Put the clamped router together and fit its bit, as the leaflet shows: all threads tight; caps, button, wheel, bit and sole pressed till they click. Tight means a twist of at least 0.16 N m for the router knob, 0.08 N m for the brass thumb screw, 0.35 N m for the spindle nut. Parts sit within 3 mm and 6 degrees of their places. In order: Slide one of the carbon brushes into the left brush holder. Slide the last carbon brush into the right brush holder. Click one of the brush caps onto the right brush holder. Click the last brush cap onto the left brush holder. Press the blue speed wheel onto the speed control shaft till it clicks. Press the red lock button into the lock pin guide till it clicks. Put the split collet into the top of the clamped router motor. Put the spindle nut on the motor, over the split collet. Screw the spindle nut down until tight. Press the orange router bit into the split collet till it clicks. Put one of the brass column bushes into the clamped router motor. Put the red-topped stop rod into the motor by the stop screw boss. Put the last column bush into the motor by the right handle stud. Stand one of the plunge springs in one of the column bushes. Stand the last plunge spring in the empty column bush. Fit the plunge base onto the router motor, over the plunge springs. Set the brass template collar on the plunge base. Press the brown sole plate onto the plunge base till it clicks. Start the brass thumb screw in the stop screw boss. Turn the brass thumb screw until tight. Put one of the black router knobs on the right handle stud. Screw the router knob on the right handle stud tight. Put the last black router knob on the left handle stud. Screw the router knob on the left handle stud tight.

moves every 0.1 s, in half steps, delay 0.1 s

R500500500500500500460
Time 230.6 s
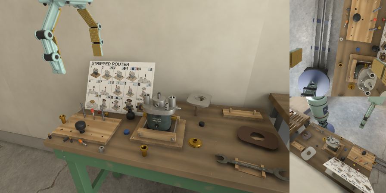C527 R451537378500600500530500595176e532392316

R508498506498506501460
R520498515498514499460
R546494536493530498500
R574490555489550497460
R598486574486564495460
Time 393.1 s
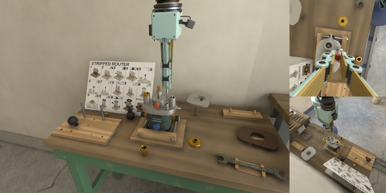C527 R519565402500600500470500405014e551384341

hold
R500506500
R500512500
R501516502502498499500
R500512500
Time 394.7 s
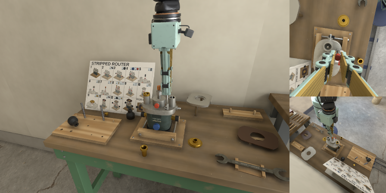C527 R519574402500600500471500404014e547388347

R500514500
hold
hold
R500504500500500500513
hold
hold
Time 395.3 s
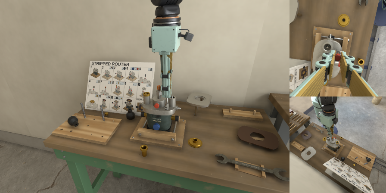C527 R519575402500600501471501404014e547388348

hold
hold
hold
hold
hold
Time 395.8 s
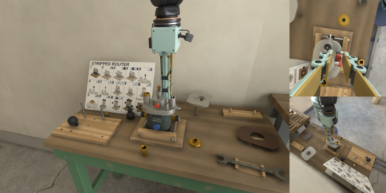C527 R519575402500600501471501404028e547389349

hold
hold
R500486500
R500472500
R500460500
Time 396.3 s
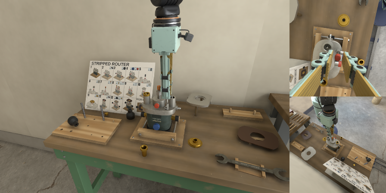C527 R519573402500600501471501404028e548387347

R498458501
R488456503500498500500
R473460507501496502520
R440474517502488501500
R412488527507482502500
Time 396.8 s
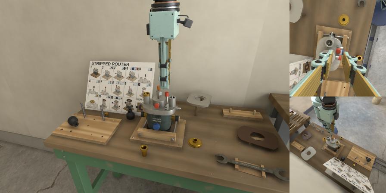C527 R515562403499600502473501404028e549383340

R387496533510478506500
R381504535510478508500
R385524534508478506500
R389548533503480505500
R406578526501484504500
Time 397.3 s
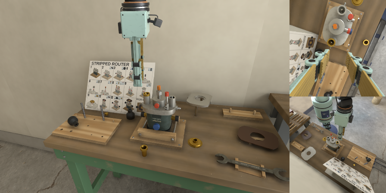C527 R486564411497600507492507401048e532392345

R423598522499488502500
R437612518496490501500
R444614516496490499500
R455604512498492501500
R467586509498496501500
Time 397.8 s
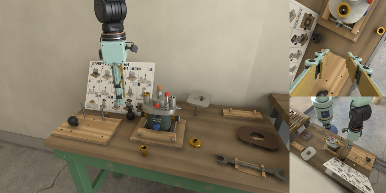C527 R467590417499600502503502400048e512413361

R479560507501498502500
R487538505501498502500
R496516501
hold
hold
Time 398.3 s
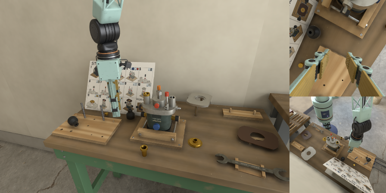C527 R463602418499600501505501400048e507420366

R500500500
hold
B498498502
B491492505
B481482510
